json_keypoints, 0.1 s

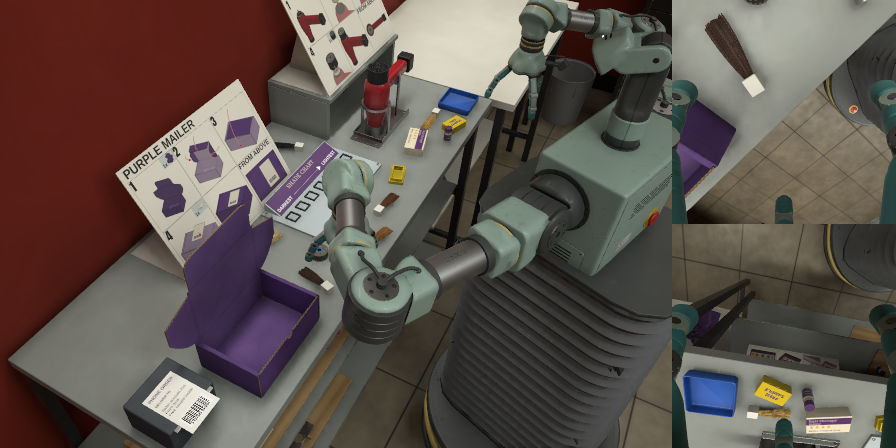R 419 -313 948, 0 0 -100, 0 100 0, 142, tips 0 -82 147, 71 41 147, -71 41 147. L 312 418 905, 2 -3 -100, 4 -100 3, 142, tips 0 82 147, 71 -41 147, -71 -41 147. Base. Camera -301 997 1849, 53 -48 -70, -67 -75 0
{"right": {"points": [419.6, -312.7, 1068.1, 419.4, -393.8, 948.1, 419.3, -231.7, 948.0], "thumb": [0.0, -81.8, 146.7], "index": [70.7, 40.8, 146.8], "middle": [-70.7, 40.8, 146.8]}, "left": {"points": [309.5, 421.2, 1025.0, 315.6, 336.7, 907.5, 309.1, 498.6, 902.7], "thumb": [0.0, 82.0, 146.6], "index": [71.1, -41.0, 146.5], "middle": [-71.1, -41.0, 146.5]}, "base": [0.0, 0.0, 0.000]}

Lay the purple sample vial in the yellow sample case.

{"right": {"points": [419.7, -313.1, 1068.0, 419.5, -394.2, 948.1, 419.5, -232.1, 948.0]}, "left": {"points": [312.7, 420.4, 1017.5, 328.7, 330.2, 905.4, 312.0, 490.7, 891.0]}}
